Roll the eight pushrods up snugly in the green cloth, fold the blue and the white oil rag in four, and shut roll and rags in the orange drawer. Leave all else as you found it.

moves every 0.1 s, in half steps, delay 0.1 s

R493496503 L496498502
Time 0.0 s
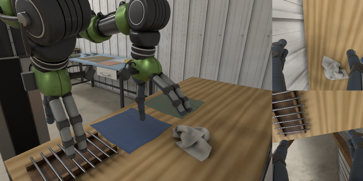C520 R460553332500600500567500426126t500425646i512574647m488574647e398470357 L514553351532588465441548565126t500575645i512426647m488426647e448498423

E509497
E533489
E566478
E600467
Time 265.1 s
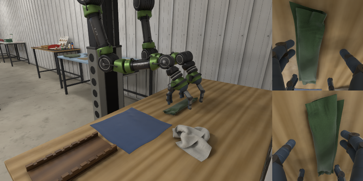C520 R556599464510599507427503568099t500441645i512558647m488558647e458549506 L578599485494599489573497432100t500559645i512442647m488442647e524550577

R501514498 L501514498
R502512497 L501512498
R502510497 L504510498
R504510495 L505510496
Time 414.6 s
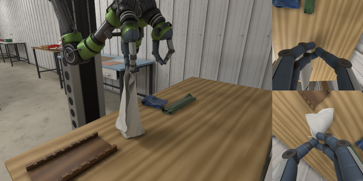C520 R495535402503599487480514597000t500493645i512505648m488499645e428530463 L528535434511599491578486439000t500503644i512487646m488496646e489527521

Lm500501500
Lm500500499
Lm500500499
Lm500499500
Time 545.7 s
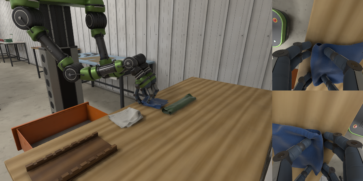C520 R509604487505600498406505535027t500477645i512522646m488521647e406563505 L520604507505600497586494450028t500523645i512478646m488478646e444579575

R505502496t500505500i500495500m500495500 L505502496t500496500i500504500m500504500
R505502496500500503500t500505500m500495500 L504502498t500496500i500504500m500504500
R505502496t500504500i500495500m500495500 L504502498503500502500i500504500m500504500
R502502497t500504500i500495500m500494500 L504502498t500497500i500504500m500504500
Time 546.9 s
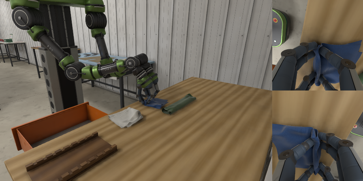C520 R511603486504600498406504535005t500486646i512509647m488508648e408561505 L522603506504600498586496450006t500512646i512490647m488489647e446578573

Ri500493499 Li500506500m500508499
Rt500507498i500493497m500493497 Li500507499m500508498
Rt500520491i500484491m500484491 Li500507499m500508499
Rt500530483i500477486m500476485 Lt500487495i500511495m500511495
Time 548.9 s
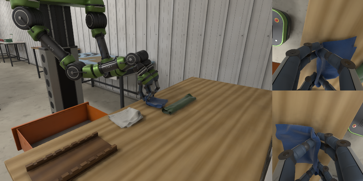C520 R512597485504600498406504535000t500488645i512505647m488504647e410560504 L523598506503600498586496450000t500509644i512497646m488496647e448577571

R502456497 L504454498
R502454497 L504454498498498499500
R502450497498502499500 L501452498500498497500
R501448498 L501448498
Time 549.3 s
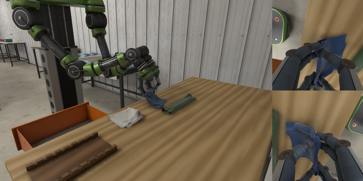C520 R513592485505600498407505536000t500488645i512505647m488504647e411559504 L524592505504600497587495450000t500509644i512497646m488496647e450576569

R501446498500502497500 L501446498500498497500
R500446500 L501444498
R501444498 L501444498
R497446500 L497446500
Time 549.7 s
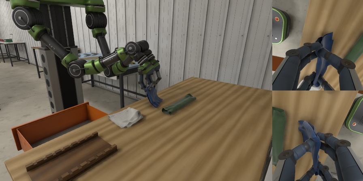C520 R514582484506600498407506537000t500488645i512505647m488504647e413557504 L524582505505600497587494452000t500509644i512497646m488496647e453574566

R493448502498502499500 L493448502498500499500
R486452505 L488450506
R482454507500500497500 L481454508500500497500
R478456509500500497500 L478458509500500497500
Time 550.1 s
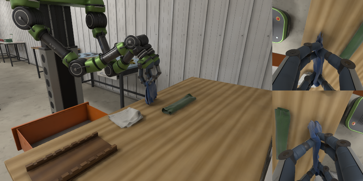C520 R513574485506600497407507537000t500488645i512505647m488504647e415555504 L524574506506600496587493452000t500509644i512497646m488496647e455572564

R476462509 L478462509
R478468509 L480468507
R484478505498500499500 L484476505498500499500
R489484504 L489484504
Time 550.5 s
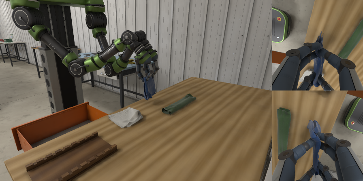C520 R510568486508600497407508537000t500488645i512505647m488504647e414556504 L521569507507600496587492452000t500509644i512497646m488496647e456572563

hold
hold
hold
hold
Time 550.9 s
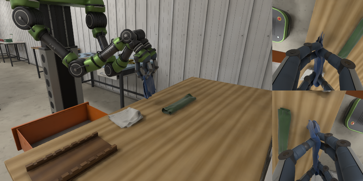C520 R509567487508600496407509537000t500488645i512505647m488504647e414556505 L520567507507600495587492452000t500509644i512497646m488496647e456572563

hold
hold
hold
hold
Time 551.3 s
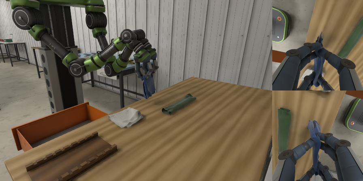C520 R509567487508600496407509537000t500488645i512505647m488504647e414556505 L520567507507600495587492452000t500509644i512497646m488496647e456572563

hold
hold
hold
hold
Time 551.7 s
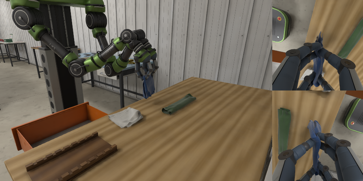C520 R509567487508600496407509537000t500488645i512505647m488504647e414556505 L520567507507600495587492452000t500509644i512497646m488496647e456572563

hold
hold
hold
hold
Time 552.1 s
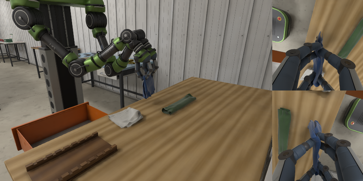C520 R509567487508600496407509537000t500488645i512505647m488504647e414556505 L520567507507600495587492452000t500509644i512497646m488496647e456572563

hold
hold
hold
hold
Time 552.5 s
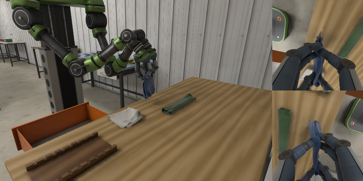C520 R509567487508600496407509537000t500488645i512505647m488504647e414556505 L520567507507600495587492452000t500509644i512497646m488496647e456572563

R491498498 L490498500
R484498498501502498500 L486498499
R472498497500504497500 L475498496500502497500
R461500496500506497500 L465498494498504496500
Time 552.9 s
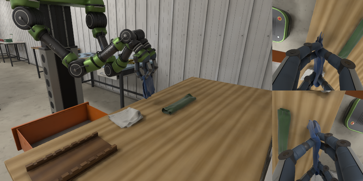C520 R508567487508600497408509537000t500488645i512505647m488504647e414557505 L519567507507600495587492452000t500509644i512497646m488496647e455572563

R446498495498508496500 L450498493498508496500
R433500493498508496500 L440498490496510495500
R424500491496510495500 L431498489496510495500
R420500490496510495500 L427498488496510495500
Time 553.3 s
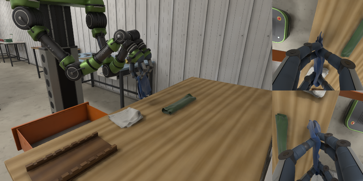C520 R500567486510599495410511541000t500488645i512505647m488504647e408561505 L512567506509599494585489448000t500509644i512497646m488496647e451574564

R416500489496512495500 L424500485496512495500
R414500488496512495500m500475485 L424500485496512495500
R414502485496512495500 L423500483496512495500
R416502482496512495500 L422502477496512495500
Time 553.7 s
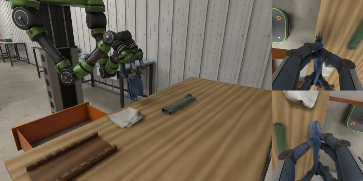C520 R487567484513599493413515546000t500488645i512505647m488504647e399568506 L500567503512599491581485443000t500509644i512498646m488496647e445576567

R416504475496514495500 L424504471495512494500
R417506471495514494500 L425506467495514494500
R418508466495514494500 L426508462495514494500
R419510462495514494500 L427508458495514494500
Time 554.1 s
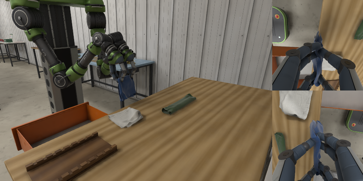C520 R474568480516598489417520552000t500488645i512505647m488504647e388574506 L488568498515598488576481438000t500509644i512498646m488496647e438578569

R420510460495514494500 L426510455492514494500
R419512457495516494500 L427510453492516494500
R421510459495516494500 L427510453492516494500
R421512459495516494500 L429510452492514494500
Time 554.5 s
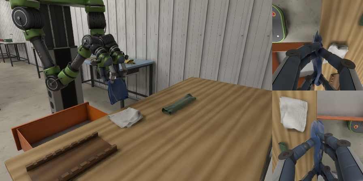C520 R462570473519597485422524558000t500488645i512505647m488504647e377578506 L477570491517597483570476433000t500509644i512498646m488496647e434579571

R422512457493514492500 L429510452492514494500
R425514457493514492500 L431512451495514494500
R428514456492514494500 L434514451493514492500
R433516455492512494500 L439518452492512494500
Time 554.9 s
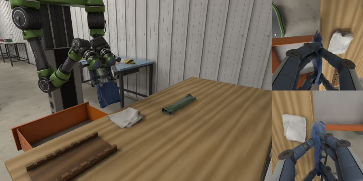C520 R449572466522596480428529563000t500488645i512505647m488504647e365581508 L465572483519596478563471428000t500509644i512498646m488496647e430580572

R438520456492512494500 L443520453492512494500
R443522455493510492500 L447522451492510494500
R446524455493510492500 L450524450492510494500
R449526455492510491500 L453526450489510494500
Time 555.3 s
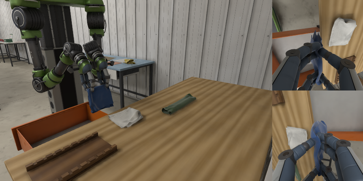C520 R440575458524594476434534566000t500488645i512505647m488504647e354582511 L456575474521594473558466426000t500509644i512498646m488496647e428580572

R451528456490510493500 L455528454489510494500
R457530458490508493500 L459530457489508494500
R463534463490508493500 L467532461490508493500
R472538467490506493500 L475538464490506493500
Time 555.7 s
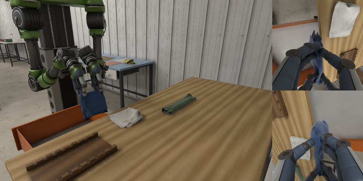C520 R432580451527592470439540568000t500488645i512505647m488504647e345582516 L449580466523592467553460425000t500509644i512498646m488496647e426580572

R482544471490504493500 L483544470492504494500
R491548476492502494500 L491548476491502496500
R496552482492502494500 L497550480491502496500
R500552483493502492500 L502552484489502494500
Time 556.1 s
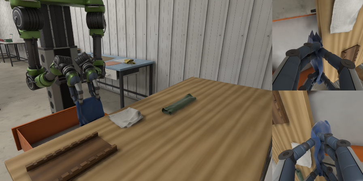C520 R430587446529589465442545567000t500488645i512505647m488504647e338581520 L447587461525589462550455426000t500509644i512498646m488496647e425580573

R502552487493500492500 L504552488492500494500
R504550488492500494500 L503552490492500494500
R503548492494500495500 L504546491
R503544492495500496500 L503544492495500496500
